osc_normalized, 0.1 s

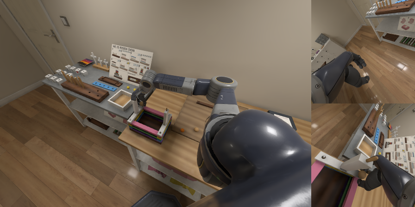R 569 -261 121, -9 -18 -98, 93 34 -15, 30, tips 15 25 124, 24 69 126, 7 70 125, -10 41 62, -21 39 56. L 386 410 251, 0 0 -100, -99 -17 0, 32, tips 15 -23 124, 23 -70 125, 7 -70 125, -10 -40 66, -22 -39 59. Base. Head -34 46. Camera 99 -45 652, 57 -39 -72, -56 -83 0

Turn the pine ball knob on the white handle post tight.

[0.000, 0.000, 0.000, 0.018, 0.026, 0.249, 0.39, 0.000, 0.000, 0.000, 0.000, 0.000, 0.000, 0.000, -0.006, -0.004, 0.000, 0.000, 0.000, 0.000, 0.000, 0.000, 0.000, 0.000, 0.000, 0.000, 0.000, 0.000, 0.33, 0.000, 0.000, 0.000, 0.000, 0.000, 0.000, 0.000, 0.000, 0.000, 0.000, 0.000, 0.000, 0.000, 0.000, 0.000, 0.000, 0.000, 0.000, 0.000, 0.000]
